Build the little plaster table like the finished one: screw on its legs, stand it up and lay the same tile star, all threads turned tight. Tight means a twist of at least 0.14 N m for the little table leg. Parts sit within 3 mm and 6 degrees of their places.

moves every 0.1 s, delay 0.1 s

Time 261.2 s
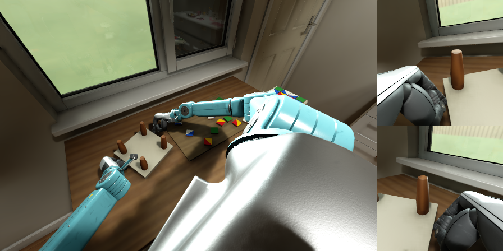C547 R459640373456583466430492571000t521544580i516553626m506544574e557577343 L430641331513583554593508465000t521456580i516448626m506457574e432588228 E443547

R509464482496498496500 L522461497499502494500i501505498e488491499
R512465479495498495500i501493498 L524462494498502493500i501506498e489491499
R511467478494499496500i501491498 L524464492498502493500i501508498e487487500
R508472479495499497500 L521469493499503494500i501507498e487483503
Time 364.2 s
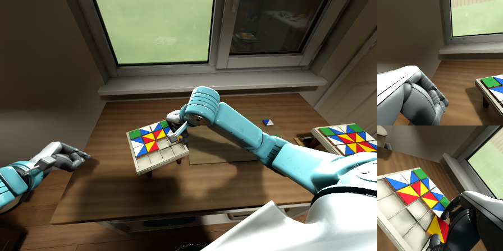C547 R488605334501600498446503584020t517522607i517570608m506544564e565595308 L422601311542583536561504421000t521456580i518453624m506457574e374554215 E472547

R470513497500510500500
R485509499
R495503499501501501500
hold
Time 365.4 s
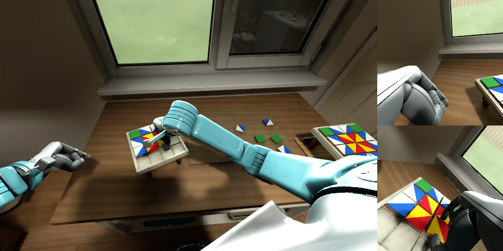C547 R476611333490599496457500590020t517522607i517570608m506544564e554600304 L422600311542583537561504421000t521456580i518453624m506457574e373554215 E472547

R500505500t500503499i500496499
Rt500499500i500499500
Ri500501500
Rt500498500i500502500
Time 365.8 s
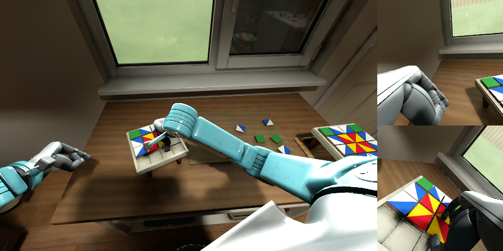C547 R476612333490599496457499590021t517521607i517570608m506544564e555600303 L422600311542583537561504421000t521456580i518453624m506457574e373554215 E472547

R500500500499499500500t500498500i500503500
Rt500499500
R500500500500500500500i500502500
Ri500502500
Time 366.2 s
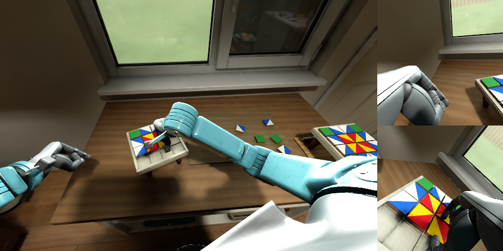C547 R476612333490599495456500590024t517520607i517572608m506544564e555600303 L422601311542583537561504421000t521456580i518453624m506457574e373554215 E472547

R500496500
R500488500
R509485504500501500500t499498500i499503500m500499503
R525489510500502499500m500500506
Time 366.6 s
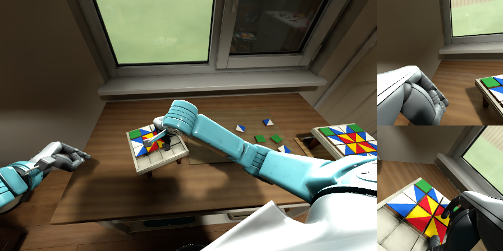C547 R476609333490599496457500590024t517520607i517574608m506544564e554600304 L422601311542583537561504421000t521456580i518453624m506457574e373554215 E472547

R541494516500503499500m500500506
R553496521500503499500m500500506e547492501
R559499523500504498500m500500505e553489497
R560501523500504498500m500500503e554487492
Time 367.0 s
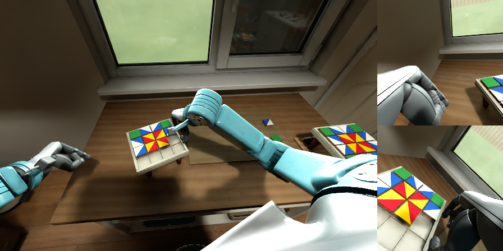C547 R495606340491600496461500592027t516518607i516576608m506544572e566597305 L422600311542583537561504421000t521456580i518453624m506457574e373554215 E472547

R559503523500504498500
R560505524500504498500m500500501
R560507524500504499500
R560509523501505499500
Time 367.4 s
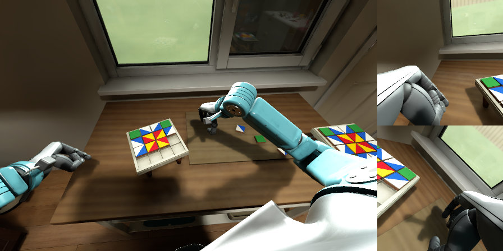C547 R520608350494600496466501594027t516518607i516576608m506544574e589592300 L422601311542583537561504421000t521456580i518453624m506457574e373554215 E472547

R559510523501505498500
R559511523500504498500
R558512523500504498500
R558513523501505498500
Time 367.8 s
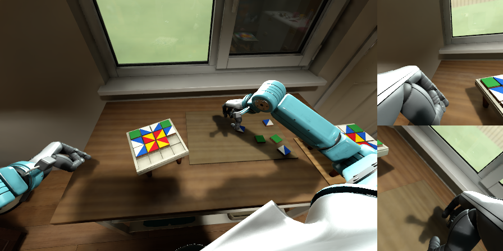C547 R545612360495600497472501596027t516518607i516576608m506544574e605583291 L422601311542583537561504421000t521456580i518453624m506457574e373554215 E472547

R558515523501505498500
R559516523500504498500
R558518523500504498500
R557519523500504498500
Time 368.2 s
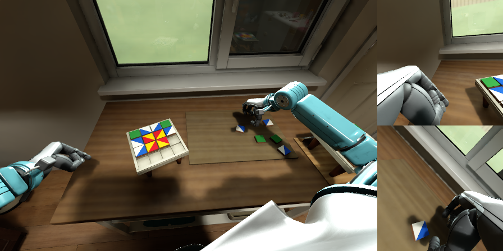C547 R570619369497600498478502597027t516518607i516576608m506544574e612579284 L422601311542583537561504421000t521456580i518453624m506457574e373554215 E472547

R556521522500504498500
R554523521501505498500
R546524518501504498500
R533523513500503499500
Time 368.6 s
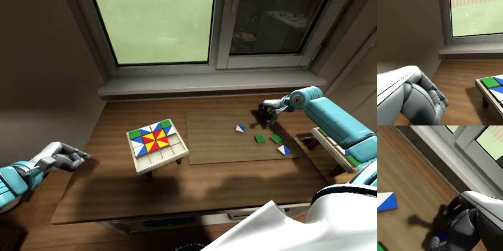C547 R593628378499600498484502599027t516518607i516576608m506544574e613578285 L422601311542583537561504421000t521456580i518453624m506457574e373554215 E472547

R519517508500502499500
R508508503
hold
hold
